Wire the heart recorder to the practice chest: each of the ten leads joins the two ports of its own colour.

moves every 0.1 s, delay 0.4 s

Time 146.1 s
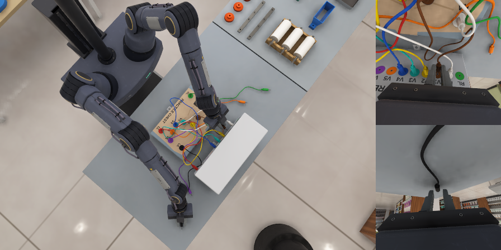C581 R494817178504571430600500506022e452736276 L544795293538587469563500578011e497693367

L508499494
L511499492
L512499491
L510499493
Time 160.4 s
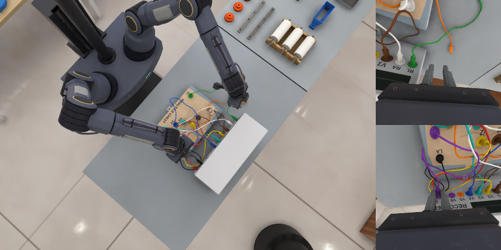C581 R503781260525595479565499576011e420686287 L566791321532594487539500592022e508694384

R501514500 L500513502500498499500
R499505500
L498501500
hold
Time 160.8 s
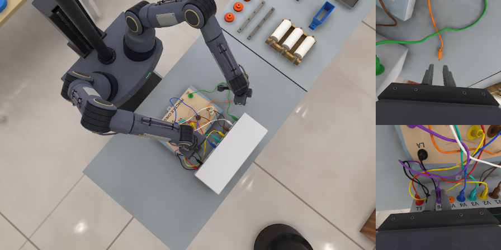C581 R514792264525595479565500576011e433694287 L572805329534594493520500598022e512700380

hold
hold
hold
L499498500
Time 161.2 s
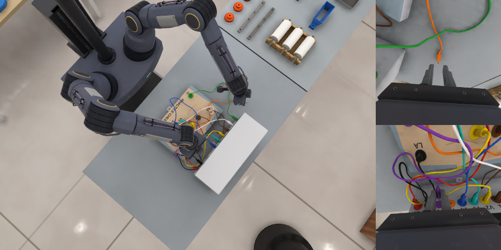C581 R514795264525595479565499576011e435696287 L572807329534594493520500598022e512701378

L499498499
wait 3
R502500498 L499508501
R505500495 L499516502500500501500
R507500494500499500500 L499523502
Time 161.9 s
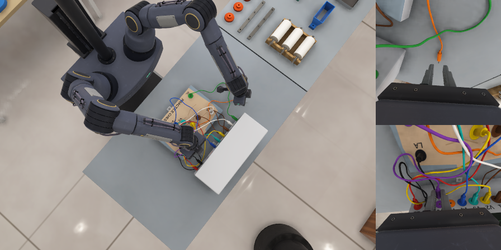C581 R514795264525595479565499576011e435696287 L572807328534594493520500598022e512701378

R507500494 L498524501
R506500494 L498518501
R506499494499500499500 L499509500499500500478
R506498495 L499503500
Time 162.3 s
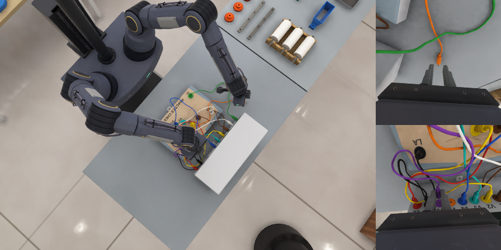C581 R516795262525595479564499577011e436697286 L572813329533594493520500598022e514704376

R506499495
R507500494
R509500493
R510500492
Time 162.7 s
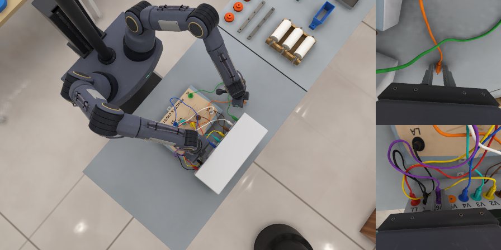C581 R519795260526594479564500577011e437699285 L572818329533594493520501598021e515707374

R511500490 L500500500
hold
hold
R503499497
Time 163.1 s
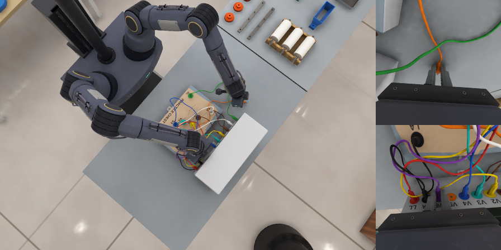C581 R521795258525595479564500577011e439702285 L571818329533594493520501598011e515707374

R499499500
R498499501
R498499501
hold
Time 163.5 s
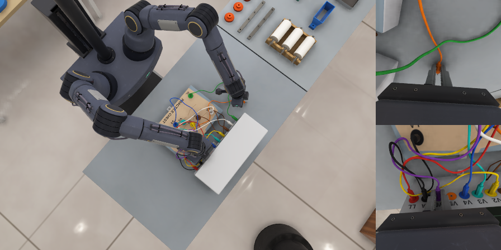C581 R521795258524595480564500577011e440703284 L571818329533594493520501598011e515708374

hold
hold
hold
R498498502
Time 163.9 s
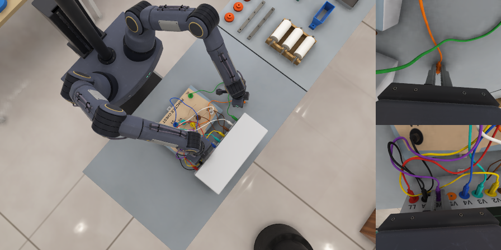C581 R521795258526594479564500577011e439701285 L572819329533594493520501598011e515707374

hold
hold
R499499501
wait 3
R499499500
hold
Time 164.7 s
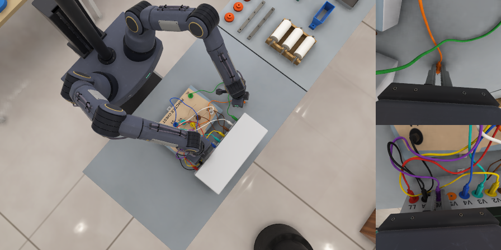C581 R521795258526594479564500577011e439701285 L572819329533594493520501598011e515707374

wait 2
R499499501500500500511 L499494500
L499486500500501500500
L496473498500502500500
L492462496500503500500
L486454492500505500500
R498498500 L480454489500507500500
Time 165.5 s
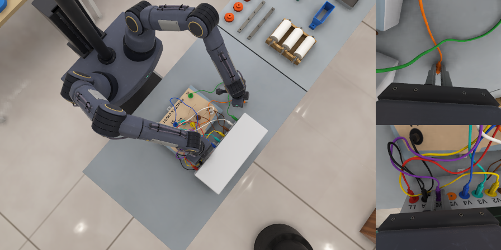C581 R521795258526594479564500577011e439701285 L572816329533594492520501598011e515706375

R497493502 L474456483500508499500
R493486503 L471461479500508499500
R487476505 L468467473500508500500
R479469504 L466474470501508500500
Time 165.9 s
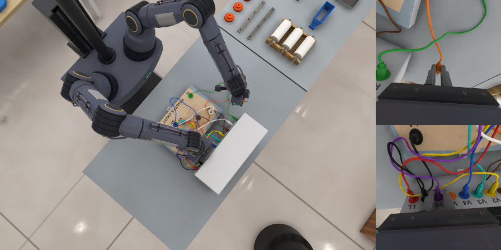C581 R521795258526594479564500577022e439701285 L567799326533594490527501596011e509696381

R467471499501500501500 L465481465500508500500
R456479493 L465486462500508500500
R449486488501500501500 L465491459500508500500
R447489485501500502500 L466493458500508500500e494506478
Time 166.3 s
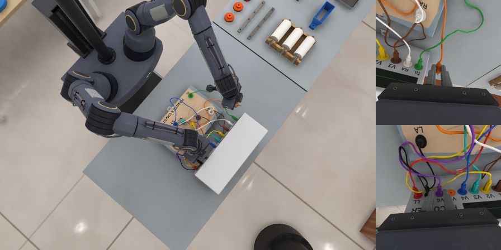C581 R516786260526594479564500577022e432694286 L554785315532594487538500592011e501689381

R447491485501500502500 L467496459499507500500e495508477
R445492485501499502540 L466497457499508500500e493509475
R445493485502499502540 L466499458499508499500e491511473
R445493484502500502540 L467503459499508499500
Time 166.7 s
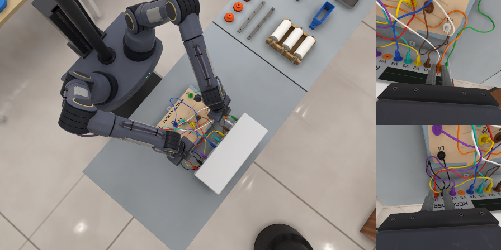C581 R496779255525595480564500577022e416685285 L539781298530594483549500587011e497689374

R447494485501500502540 L473512464500507500500
R449495486501500502540 L478520469500506500500
R454496488501500502527 L487527480499504500500
R460496490 L493529489
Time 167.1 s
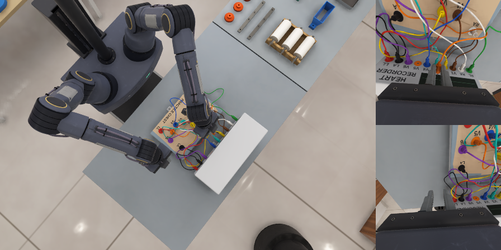C581 R473776249523596483563499577039e398680286 L525781280529593479558500581011e493693363

R474497494 L499522496
R486498497 L500513499
R494499500 L501505501
R498499501
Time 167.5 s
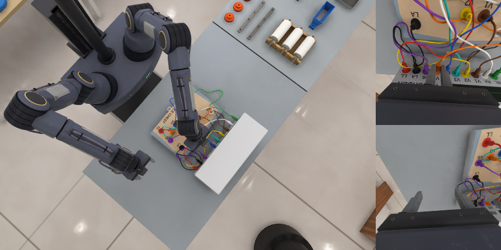C581 R454775243521596484563499578080e385677290 L519791270527593477563500577011e492701353

hold
hold
hold
hold
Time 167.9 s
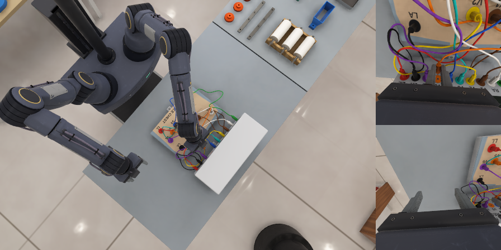C581 R450775242521596484563500578080e383677291 L519795270527593477563500577011e492702352

R501499502 L500499503
R502499502
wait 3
L503499499
L507500496
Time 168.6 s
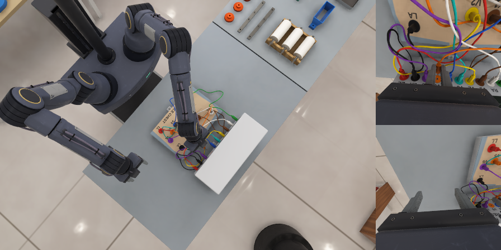C581 R450775242520597484563500578080e384677291 L519795270527593477563500577011e492702352

L508500495500501500500
L508499495
L508498495
L507500496
L506500496
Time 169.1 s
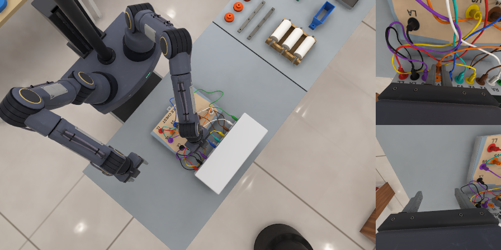C581 R450775242521597484563500578080e384677291 L521795269527593477563500577011e492703351

L507499495
L509499494
L509500494
L510500492
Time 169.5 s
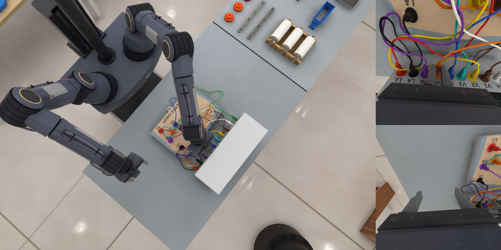C581 R450775242521597484563500577080e384677291 L524795267527594477564500577011e494706350

L512500491
hold
L509500494
L504500498
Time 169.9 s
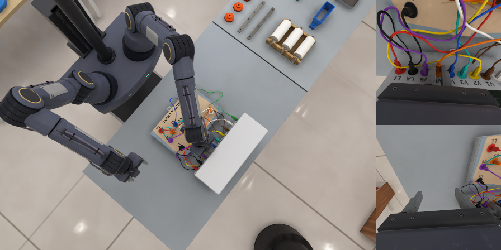C581 R450774242521596484563500577080e384677291 L525795265526594478564500577011e495709348

L500500501
L499500502
hold
hold
